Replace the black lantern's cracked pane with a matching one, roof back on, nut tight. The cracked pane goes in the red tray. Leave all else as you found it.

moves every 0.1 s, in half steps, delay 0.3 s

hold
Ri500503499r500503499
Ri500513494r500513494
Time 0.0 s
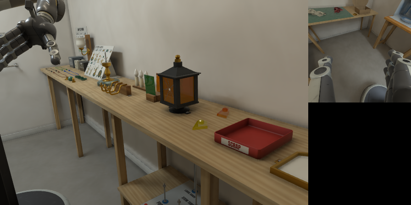C517 R400519433494557418400494503152t500408676i530590678m500590678r470590678e372450578

Ri500520490r500520490
Ri500527483r500527483
Ri500521485r500521485
Ri500513490r500513490
Ri500507494r500507494
hold
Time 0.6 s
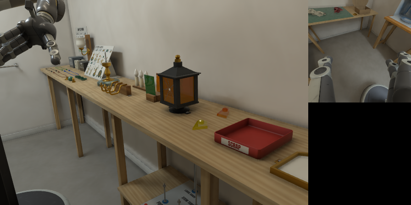C517 R400519433494557418400494503152t500407676i530618662m500590678r470618662e372450578

Rt500501500m500499500
R513500501499502487500t500509500m500491500
R538500504501508470500t500512500i500502498m500488500r500502498
R552500505501512459500t500511499m500489499
R556500505502512456500t500509499m500490499
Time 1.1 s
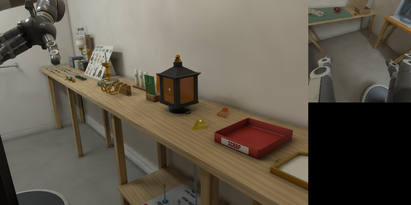C517 R401519433496557418400498504152t500410676i530622659m500587679r470622659e372450578

R541500505502506467500t500507500m500489500
R516498502501502487500t500507500m500488500
Rt500507500m500488500
Rt500507500m500488500
Rt500508500m500488500
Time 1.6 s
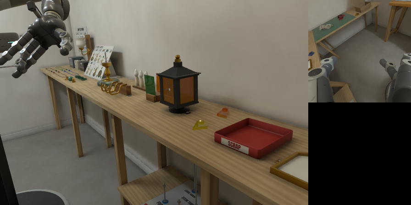C517 R412519434506557418405528512119t500425676i530622660m500567678r470622660e372449578

Rt500508499m500488500
Rt500509499m500488500 B503500497
Rt500509500m500488500 B512500491
Rt500510500m500488500 B524500482
R506504498500500500500t500510500m500488500 B536499472
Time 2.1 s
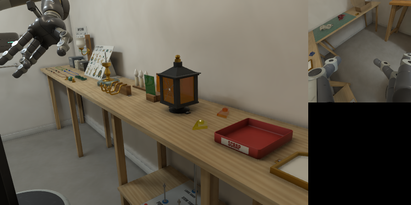C517 R412519434506557418405528512089t500436676i530622660m500549678r470622660e373449578

R505504496t500510500m500488500 B545499464
R500502496t500511500m500490500 B553498460
Rt500512500m500495500 B559498455
R501500497t500512500m500497500 B562497452
Rt500512500 B564497450
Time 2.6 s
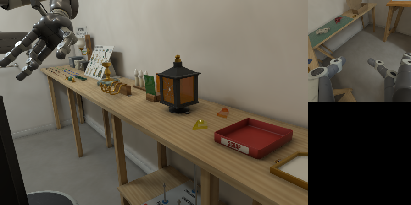C517 R423519415497557418407528523057t500450676i530622660m500531678r470622660e400449562

Rt500512500 B563497453
Rt500503500m500494499 B559497456
Rt500510497i500499500m500481494r500500499 B552498460
Rt500502499i500503497m500498499r500503497 B544498467
Rt500511498i500502499m500492498r500501499 B536499473
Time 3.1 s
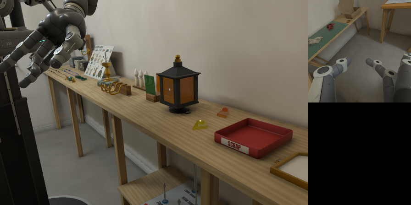C517 R436519381482557420412528540038t500466676i530622660m500527678r470622660e440449530

Rt500501501m500511503r500503497 B525499483
R499498503i500505496r500503497 B512500491
Rr500505496 B503500501
Rr500509492 B500500513
R501500502r500508493 B499500527
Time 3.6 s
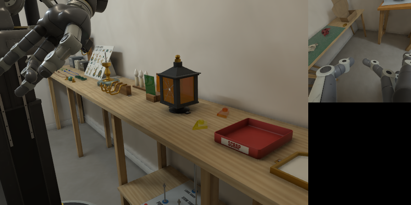C517 R440519364475557422416528547029t500472675i530622659m500524677r470618663e457449512

Rr500504496 B499500539
R501500502r500501499 B500500551
B500500560
R503500501 B500500567
B500500572
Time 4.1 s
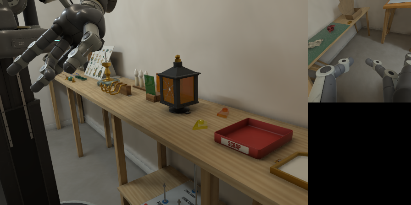C517 R453519374485557419411528537033t500471675i530625657m500527678r470625657e452449523

B500500574
B500500573
B500500570
B500500564
B500500557
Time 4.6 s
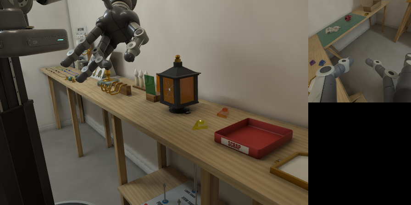C517 R477519403507557418405528512033t500471675i530625657m500527678r470625656e436449546

B500500547
R499500498 B500500535
B500500522
R498500496
hold
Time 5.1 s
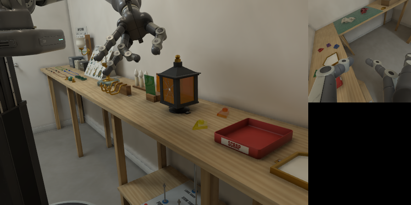C517 R489519427523557421404528492033t500471675i530625657m500527678r470625656e420450560

hold
hold
R500500500
hold
hold
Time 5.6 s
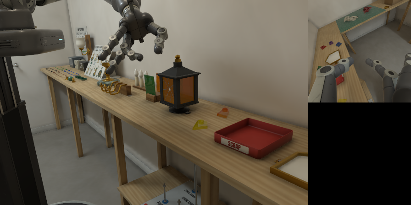C517 R490519429524557422404528491033t500471675i530625657m500527678r470625656e419449560

hold
R505502502500500496500
R515504505504502490500
R525506509508504482500
R536506514509506475500
R544508519513510469500
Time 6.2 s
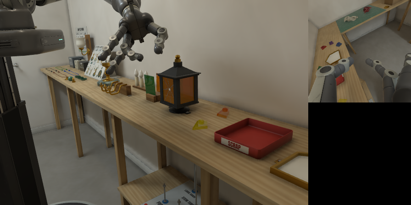C517 R491519429525557422405530491033t500471675i530625657m500527678r470625656e420448560

R550508523517512461500
R557508524521514455500
R563506526524516447500e514468481
R569502530526520442500e514466481
R570498534531524438500
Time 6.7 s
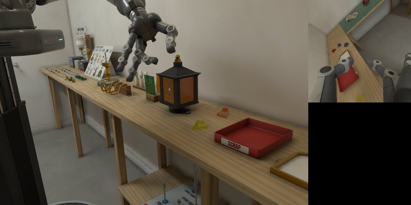C517 R503522434536557426418557505033t500471675i530625657m500527678r470625656e422447558

R571494536536528434500
R567488533539532430500
R565484532542536429500e515462472
R558482532547540425500e516458470
R551482529551546423500e514470475
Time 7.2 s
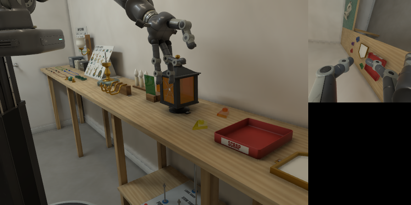C517 R522521443552552432469585541033t500471675i530625657m500527678r470625656e426440553

R544482528555550422500e513476478
R531486524555554424500e512474476
R519488520559558427500e511472474
R509494522559562428500e510470472
R499502529559566433500e511466468
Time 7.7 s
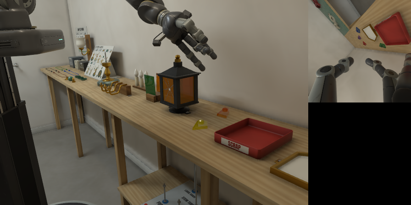C517 R536517451556544430550549571033t500471675i530625657m500527678r470625656e431430545

R493510535561568437500e508466467
R487514542560570441500e508466467
R482518552560572445500e507466465
R478520563560572452500
R477520576559572459500
